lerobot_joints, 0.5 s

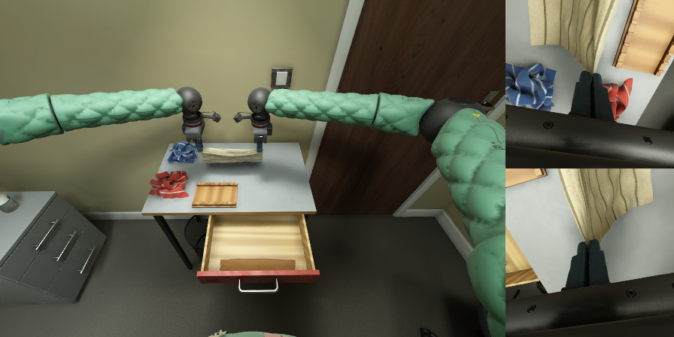R joints 82 29 -93 97 81 -83 -22, 789 -26 960, 1 0 -100, 100 0 1, 2. L joints 86 45 -98 101 84 -79 -35, 791 216 961, 0 0 -100, -100 2 0, 2. Torso joints 758. Base. Head 0 46. Camera 148 2 1517, 69 0 -73, 0 -100 0
{"right_j1.pos": 82.1, "right_j2.pos": 29.1, "right_j3.pos": -93.4, "right_j4.pos": 96.7, "right_j5.pos": 81.2, "right_j6.pos": -83.3, "right_j7.pos": -21.6, "right_grip.pos": 2, "left_j1.pos": 85.8, "left_j2.pos": 45.3, "left_j3.pos": -98.2, "left_j4.pos": 100.9, "left_j5.pos": 84.3, "left_j6.pos": -79.1, "left_j7.pos": -34.9, "left_grip.pos": 2, "t1.pos": 757.9, "forward.pos": 0.0, "left.pos": 0.0, "turn_left.pos": 0.0, "pan.pos": 0.0, "tilt.pos": 45.9}

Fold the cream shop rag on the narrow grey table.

{"right_j1.pos": 85.7, "right_j2.pos": 35.1, "right_j3.pos": -91.1, "right_j4.pos": 102.8, "right_j5.pos": 84.9, "right_j6.pos": -87.2, "right_j7.pos": -22.1, "right_grip.pos": 2, "left_j1.pos": 89.8, "left_j2.pos": 42.9, "left_j3.pos": -96.4, "left_j4.pos": 104.5, "left_j5.pos": 87.9, "left_j6.pos": -83.8, "left_j7.pos": -28.2, "left_grip.pos": 0, "t1.pos": 758.7, "forward.pos": 0.0, "left.pos": 0.0, "turn_left.pos": 0.0, "pan.pos": 0.0, "tilt.pos": 45.8}
